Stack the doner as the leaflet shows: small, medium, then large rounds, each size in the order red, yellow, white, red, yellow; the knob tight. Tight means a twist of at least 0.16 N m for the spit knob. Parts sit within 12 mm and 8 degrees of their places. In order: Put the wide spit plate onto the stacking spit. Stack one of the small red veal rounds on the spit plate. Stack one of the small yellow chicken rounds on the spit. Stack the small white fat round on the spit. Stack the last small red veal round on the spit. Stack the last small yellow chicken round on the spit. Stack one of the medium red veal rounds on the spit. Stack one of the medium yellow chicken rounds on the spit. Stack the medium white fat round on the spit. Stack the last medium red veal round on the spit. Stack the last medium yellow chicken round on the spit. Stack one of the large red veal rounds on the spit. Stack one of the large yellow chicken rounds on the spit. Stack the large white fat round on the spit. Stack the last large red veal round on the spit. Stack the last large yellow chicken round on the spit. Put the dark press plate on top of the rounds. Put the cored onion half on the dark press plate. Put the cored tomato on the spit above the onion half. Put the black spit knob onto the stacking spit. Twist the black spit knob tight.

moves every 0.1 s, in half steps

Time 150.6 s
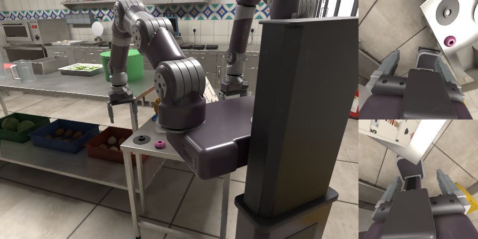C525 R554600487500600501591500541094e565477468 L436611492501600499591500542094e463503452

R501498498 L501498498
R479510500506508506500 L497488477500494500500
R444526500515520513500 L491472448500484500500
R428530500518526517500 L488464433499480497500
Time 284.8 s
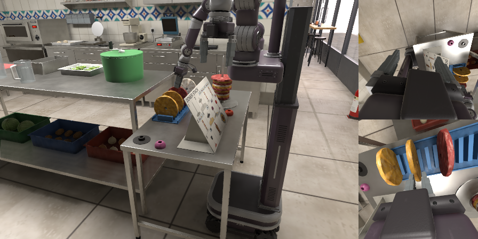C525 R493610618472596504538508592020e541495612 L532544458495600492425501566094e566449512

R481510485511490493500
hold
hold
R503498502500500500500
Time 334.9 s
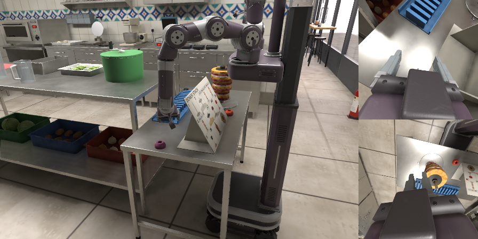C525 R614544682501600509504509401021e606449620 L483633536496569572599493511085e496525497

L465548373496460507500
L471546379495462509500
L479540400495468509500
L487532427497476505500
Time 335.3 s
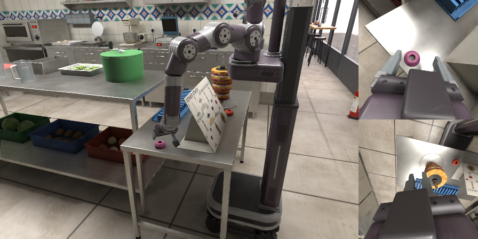C525 R614544682501600509504509401021e606449620 L477643511474569567593498537085e504535480

L491518460496486502500
hold
hold
hold
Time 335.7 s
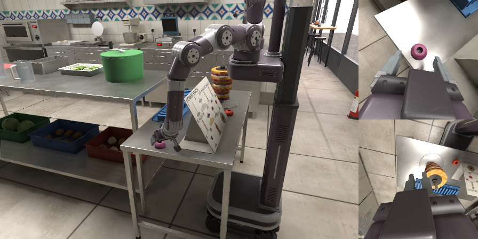C525 R614544682501600509504509401021e606449620 L475645506469570565590500543085e506537477

hold
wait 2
L501498503
hold
hold
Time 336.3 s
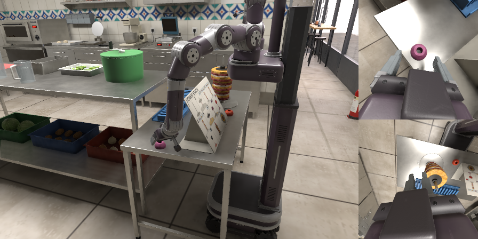C525 R614544682501600509504509401021e606449620 L475645506469570564590500543085e506537477

hold
L499514513502500501495
L497530526502498501491
L491536532
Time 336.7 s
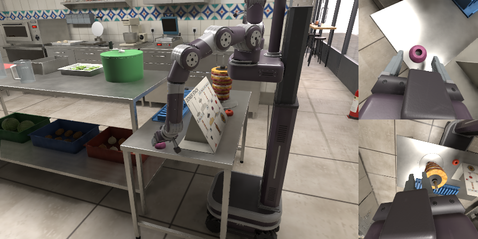C525 R614544682501600509504509401021e606449620 L475649510469569565590500544076e506541479

L488532532500500500495
L490524525
L493516517
L498508508
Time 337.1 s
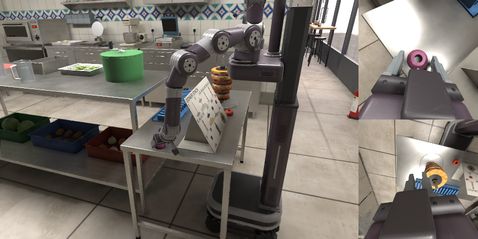C525 R614544682501600509504509401021e606449620 L472655515469569565590500543071e504547484

hold
hold
L502498501500500500497
hold
L500498500500500500497
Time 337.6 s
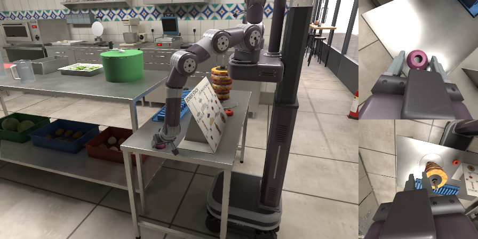C525 R614544682501600509504509401021e606449620 L472655515469569565590500543068e504547484

hold
L500498500499500502497
L502498501
L502498501500500500497
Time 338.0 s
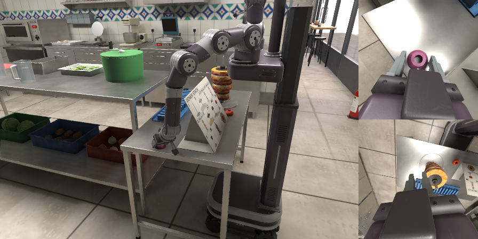C525 R614544682501600509504509401021e606449620 L472655515469569565590500543062e504547484

hold
L500498500500500500497
hold
L500498500500500500497
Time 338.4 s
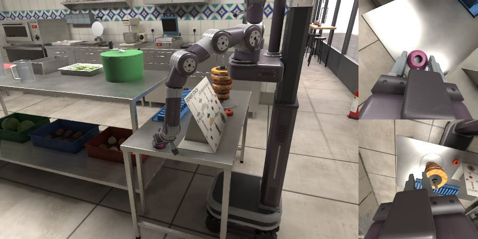C525 R614544682501600509504509401021e606449620 L472655515469569565590500543057e504547484

hold
L502494501
L505470507500502500500
L507442520499506497500
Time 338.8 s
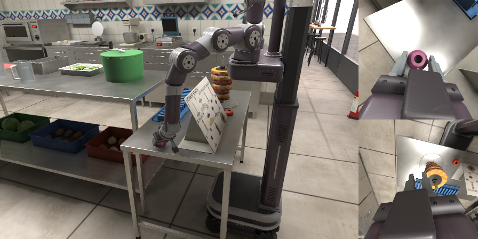C525 R614544682501600509504509401021e606449620 L473650516470570565591500542056e503544484

L518424557500520496500
L529418593502532492500
L538420610503536490500
L544426616503538490500
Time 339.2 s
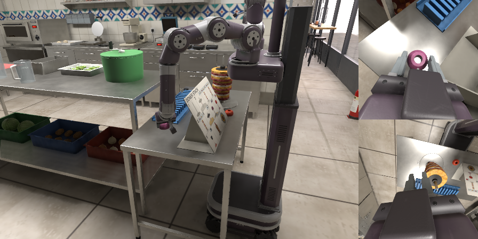C525 R614544682501600509504509401021e606449620 L479634535488571570597494522056e497527495

L547430618502540492500
L551432615504538493500
L557432614504536493500
L559432613503536495500
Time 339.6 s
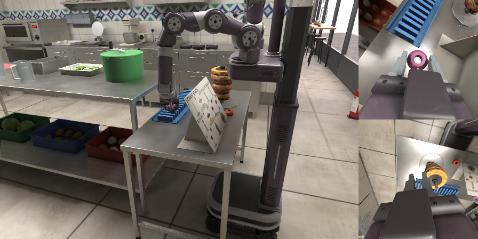C525 R614544682501600509504509401021e605449620 L489619560511570570599490495056e495512516

L560434611503536495500
L561434609503534495500
L565436607503534495500
L568434606504534498500
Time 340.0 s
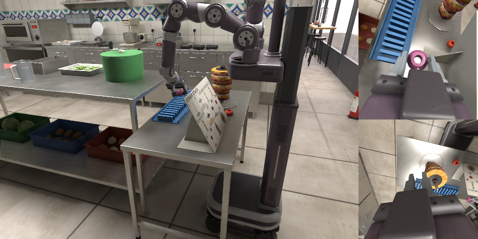C525 R614544682501600509504509401021e605449620 L503606583530569565595487470056e500500538

L569434605504532498500
L570434603504532498500
L574436600504532500500
L575436599504530500500
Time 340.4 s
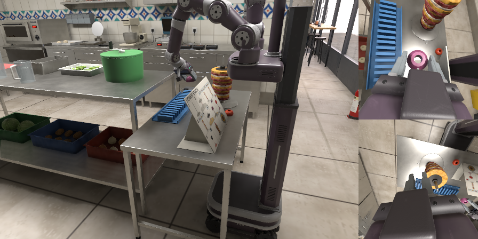C525 R614544683501600509504509401021e606449620 L515594603543569559587487452056e512490556

L576434597504530500500
L578436596504530500500
L580436593506528501500
L583436592506526501500
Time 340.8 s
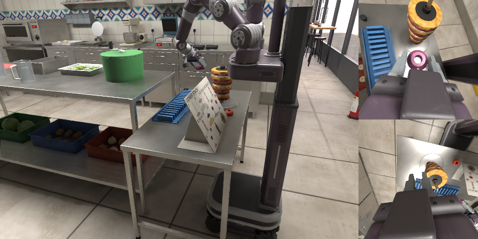C525 R614544683501600509504509401021e606449620 L534579626555568549573490432056e526483568

L584438590506526501500
L585442589505528503500
L590446589507526504500
L595450587507526504500
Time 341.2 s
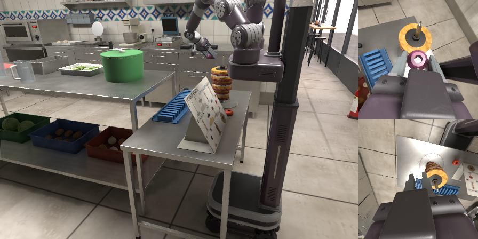C525 R614544683501600509504509401021e605449620 L552568646562568539558494419056e539482577

L597458584506524506500
L596468578506522506500
L582484561507518504500
L563498543505514503500
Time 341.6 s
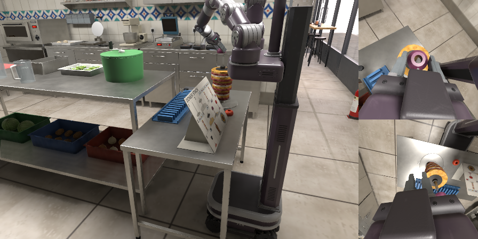C525 R614544683501600509504509401021e605449620 L571563662564570532545499411056e550487586

L534502522
hold
hold
hold
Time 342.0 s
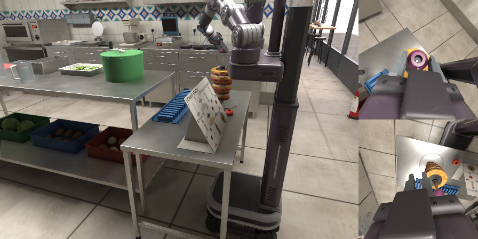C525 R614544682501600509504509401021e605449620 L573564664565570531544500410056e552489588

hold
hold
L501508498
L501520498
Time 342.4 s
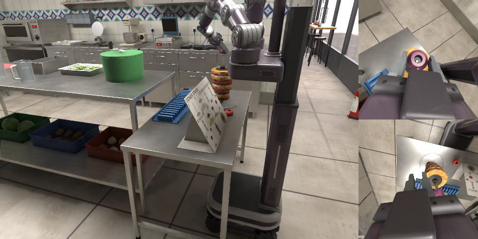C525 R614544683501600509504509401021e605449620 L573565664565570531544500410056e552489588

L501534498
L501546498
L501564498
L498578499
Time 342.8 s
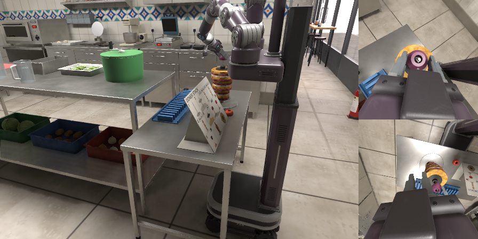C525 R614544682501600509504509401021e605449620 L574577664565570531543500410056e552496591

L499568497
L499548497502500501521
L499526497
hold
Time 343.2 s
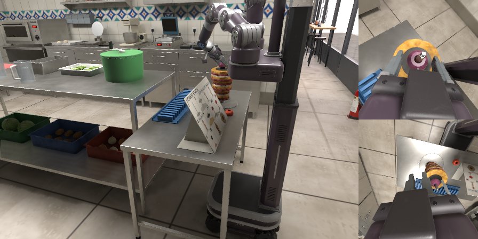C525 R614544683501600509504509401021e605449620 L573587664565570531543500410077e551503594

L502500497
hold
hold
hold
L499498497
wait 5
L500498496
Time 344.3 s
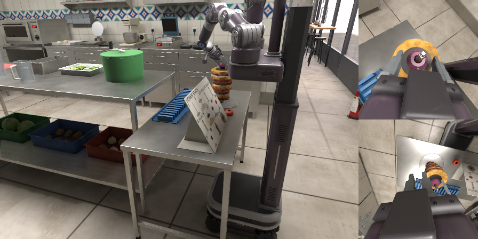C525 R614544683501600509504509401021e605449620 L573587664564570531543500410077e551503594

hold
hold
hold
L483480490
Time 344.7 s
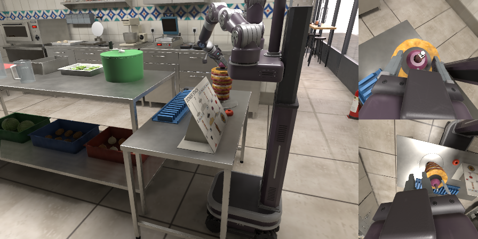C525 R614544683501600509504509401021e605449620 L573587663565570531543500410077e551503593

L462460478498498499500
L440454460496482495500
L422462448494464490500
L418478439489448487500
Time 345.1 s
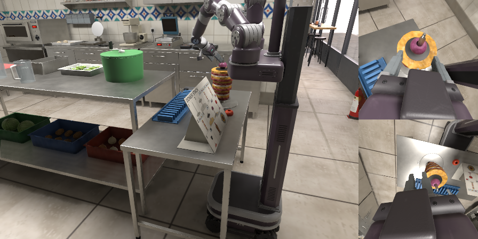C525 R614544682501600509504509400021e605449620 L559578655561568541560495420077e545493586

L421496433486438485500
L428508433486436485500
R498500496500496500500 L431512432486434485500
R473506482498478499500e500502500 L434516430485434487500e477466464
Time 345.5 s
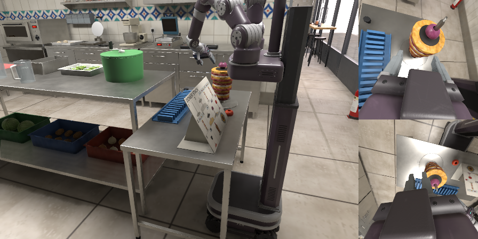C525 R613544682501600509508509401021e605449620 L543580641544567560589480458077e538483576

R444514465495456497500 L435518428486434488500
R420518451493438496500 L433520424485434489500
R405520440490426497500 L435520421484434488500
R403520437489422498500 L438520420484434488500
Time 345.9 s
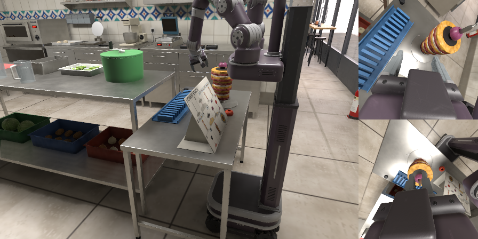C525 R595549672502600503553502415021e603449616 L529584624518571568595469508077e534478568

R406520434489420498509 L440520419483434490500
R411518430489420498500 L442520416483434490500
R412518424487420499512 L443518411482434492500
R415518419488420500500 L444516410482434492500
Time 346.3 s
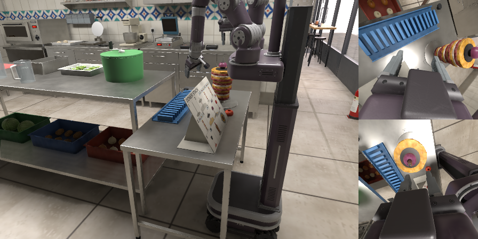C525 R577553659505600498588495453041e600449616 L518588609494578562580466549077e532475562

R421520413488420500513 L446516406482434492500
R429520408490420501500 L449514401480434491500
R434520402490420501512 L451508398481434489500
R442522397491422504500 L454504395482436487500
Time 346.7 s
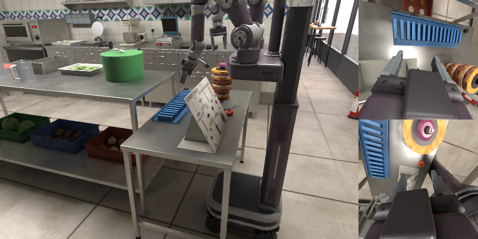C525 R559558637509599496598492520066e595450615 L506591585473587541539471587077e531472555

R444524394491420504513 L457500387480434486500
R449526389491420504500 L461492380481434482500
R452528387491420504506 L466488372483432478500
R455526386493420505500 L471482366486434476500
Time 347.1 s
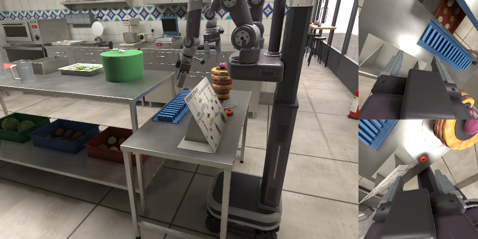C525 R549563616510599498574494566085e585452612 L498590563472594518495480598077e529468544

R458528385492420507500 L476478361489434475500
R460528382492420507500 L483474358492436474500
R462530381492420507500 L487472359494438474500
R465530380493420508500 L495472354498436476500
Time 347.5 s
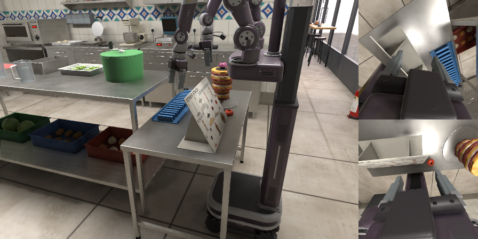C525 R539571588507600501516498599085e574456601 L494584531489599503443491582077e528463528

R466530379493422508500 L506472358497436477500
R471530379494422506500 L517466362498438480500
R473530387493426508500 L526460367498440483500
R479524409493438508500 L535454375499440486500
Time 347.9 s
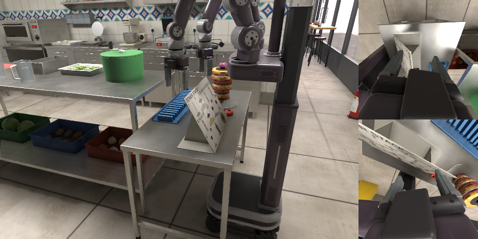C525 R532577563502600501461500592085e566463586 L498577501502600503412500548077e532460512

R487516435496456507500 L547448384497440489500
R495508465498476503500 L556438391496442495500
L564432398495442497500
L570430407493444500500
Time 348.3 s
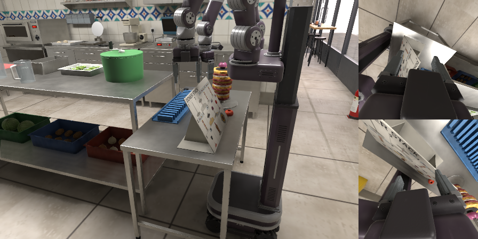C525 R530579556500600501447499585085e564467580 L510564479503600503400503506077e545455504

R502498504497500501500 L578428413491446504500
L583426421489446507500
R502498501 L583428428488448509500
L570440443489458507500
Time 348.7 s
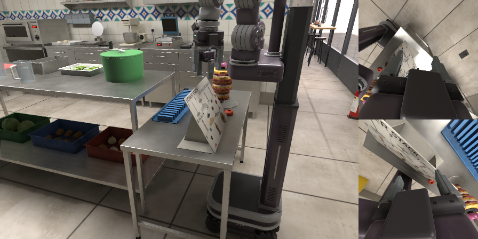C525 R531579556500600500447500585085e564466581 L526549462496600496405495468077e561450508

L553454461490468506500
L530474480495482501500
hold
hold
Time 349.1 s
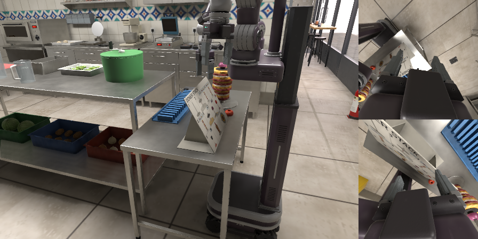C525 R530579556500600500447500585085e564466581 L532544458495600493409492458077e566449511

L502498501498500499500
L502498501
hold
R501500503
R500500507
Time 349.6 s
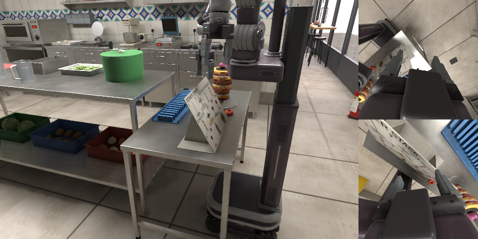C525 R530579556500600500447500585085e564466581 L532544458495600493409492458077e566449512

hold
hold
hold
B499497502
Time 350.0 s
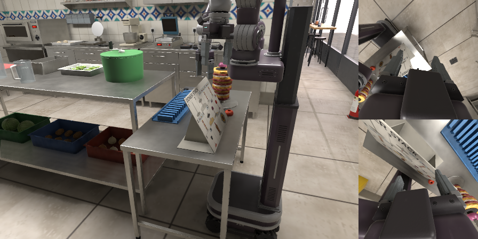C525 R530579557500600500447500585085e564466581 L532544458495600493409492458077e566449512

B497490507
B494480514
B490470520
B488461526
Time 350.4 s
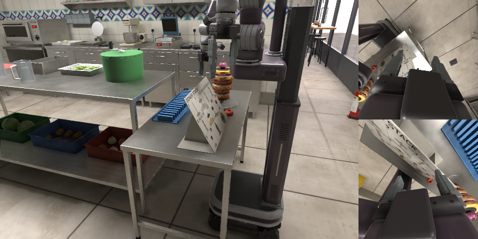C525 R535579560500600500444500583085e569466587 L540545462496600493411493455077e573449518

B486453532
B484446537
B483442540
B482438542
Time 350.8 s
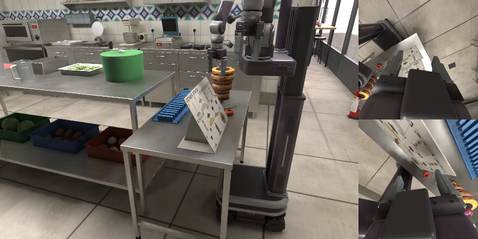C525 R550579573500600500435500576085e580466602 L565544475496600492417492445077e591449534

B482435544
B482435544
B482437543
B483442540
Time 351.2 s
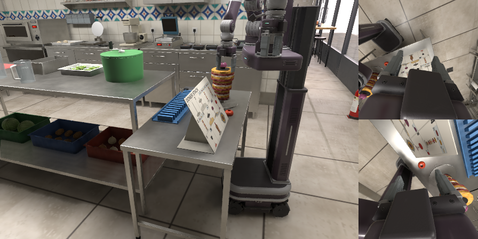C525 R565579591500600500426500567085e591466623 L593544496497600491424492435077e611449556

B484446537
B486452533
B488460528
B490469521
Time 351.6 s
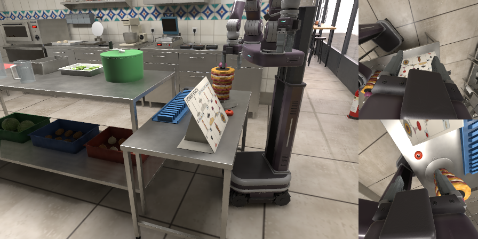C525 R575579605500600500419500559085e597466639 L613544513498600491432492428077e624449575

B493478515
B496489508
hold
hold
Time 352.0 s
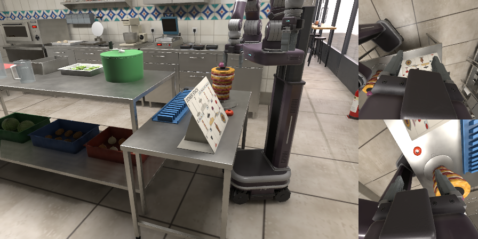C525 R578579609500600500418500557085e599466644 L618544519498600491434492426077e628449581

hold
hold
hold
R500530504
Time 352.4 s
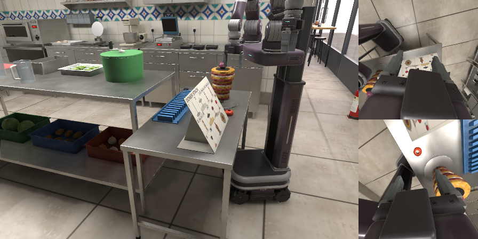C525 R577579608500600500418500557085e599466644 L618544518498600491434492426077e628449581

R498564499
R498592496503500499500
R497606498
R499612502
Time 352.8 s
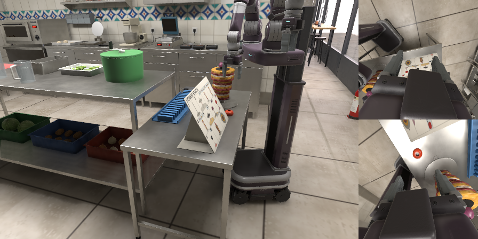C525 R577597607501600502418500557085e593479634 L618544518498600491434492426077e628449580

R501614503
R502614504
R502612504
R501610505
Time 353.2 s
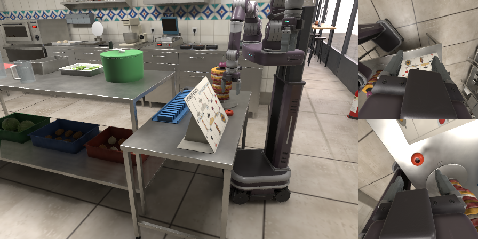C525 R577622607501600502418500557085e587499624 L618544518498600491434492426077e628449581

R503602506497500501500
R503582506495500501500
R503560506
R502530504
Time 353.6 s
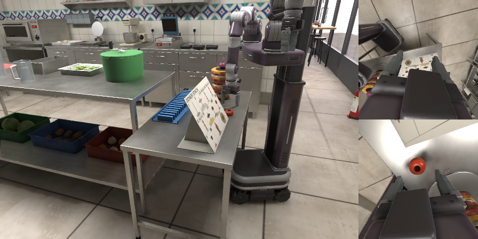C525 R577641608501600500418500557085e585516621 L618544518498600491434492426077e628449581

R501508503
hold
hold
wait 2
R500500500
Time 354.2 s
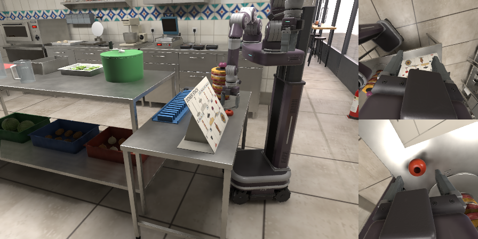C525 R577642608500600500418500557085e585517621 L618544518498600491434492426077e628449581

hold
hold
R500498500
hold
hold
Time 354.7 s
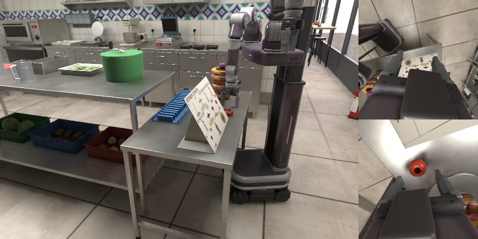C525 R577642608500600500418500557085e585517621 L618544518498600491434492426077e628449581

R501518498500500500494
R500536496500500500489
R501544498
R502544501500498500495
